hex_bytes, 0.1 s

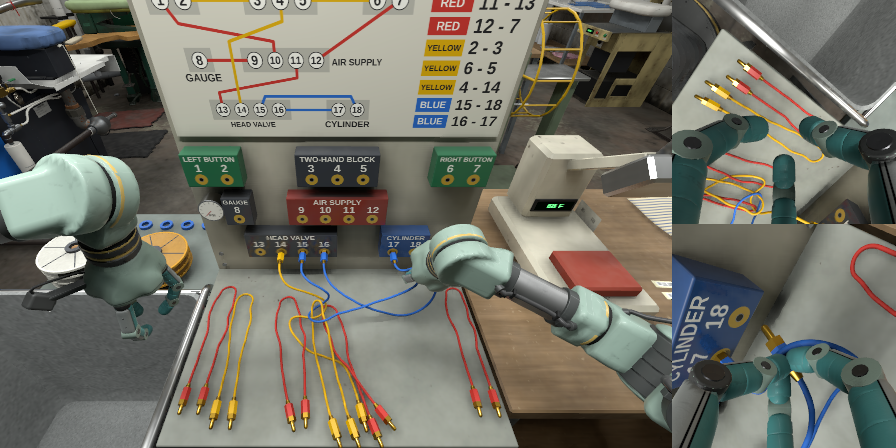R 184 536 474, 1 80 60, -1 60 -80, 1, tips 0 -3 142, 10 5 145, -12 2 146. L -288 433 293, -12 99 5, -93 -13 34, 27, tips 0 21 147, 19 -11 147, -19 -11 147. Base. Head 0 40. Camera 1531, 0 65 76, 100 0 0

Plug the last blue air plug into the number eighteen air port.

7FA7FF800800800800FFF8008008008008008008008008007FF805803800800800CF0800800800800800800800800800800800800800800
